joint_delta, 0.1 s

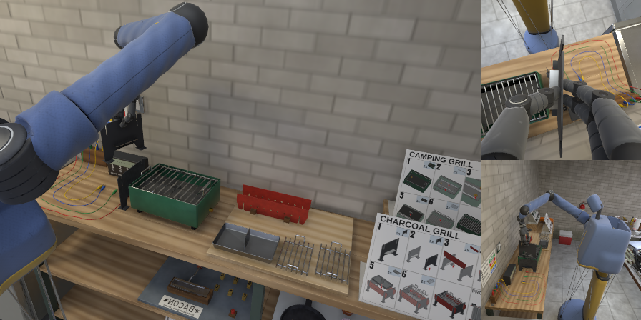R joints 116 12 -111 92 -68 43 95, 707 101 376, -30 12 -94, 23 97 5, 0, tips 0 -10 176, 15 9 178, -15 10 178. Torso joints 854. Base. Camera -262 -894 932, 80 37 -48, 44 -90 5

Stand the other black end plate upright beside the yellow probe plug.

R487438491473515503456501t500519490i500484492m500483492 B500500500
